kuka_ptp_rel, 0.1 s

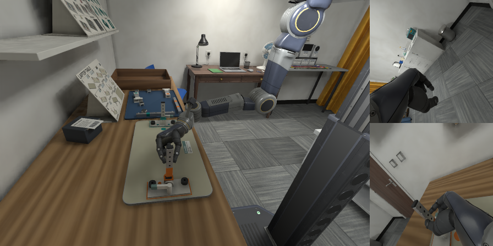R joints 20 12 -23 68 81 -47 -13, 532 -27 927, 1 92 -38, 100 -1 0, 7, tips 15 31 124, 15 62 126, 6 45 63, -10 43 56, -22 41 51. L joints 50 24 -25 72 -35 -101 64, 327 531 896, -37 -3 -93, 21 -98 -5, 7, tips 15 -31 124, 15 -63 126, 7 -44 74, -10 -40 66, -21 -39 60. Torso joints 709. Base. Camera 570 374 1298, -17 -85 -51, -98 17 5

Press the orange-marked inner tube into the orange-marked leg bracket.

R: PTP_REL {A1 0.02, A2 -0.05, A3 0.00, A4 0.08, A5 -0.04, A6 -0.01, A7 0.03}
R: GRIP(0.0)
L: PTP_REL {A1 0.03, A2 -0.03, A3 0.00, A4 0.06, A5 -0.01, A6 0.00, A7 -0.03}
